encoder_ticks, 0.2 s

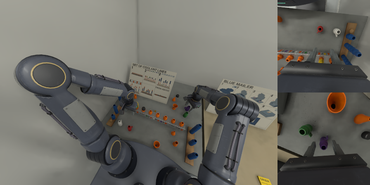R joints -6 63 -11 62 -12 57 61, 620 -193 41, 0 0 -100, 81 59 0, 56. L joints 11 10 15 130 -32 46 27, 321 225 152, 0 0 -100, 0 100 0, 45. Torso joints 581. Base. Camera 45 32 742, 60 26 -75, 40 -92 0
1985,2762,1923,2752,1909,2691,2746,56,2174,2160,2214,3529,1680,2574,2356,45,581,0,0,2048

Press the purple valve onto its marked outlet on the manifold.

1988,2782,1920,2752,1907,2671,2749,16,2174,2160,2214,3529,1680,2573,2356,45,581,0,0,2048
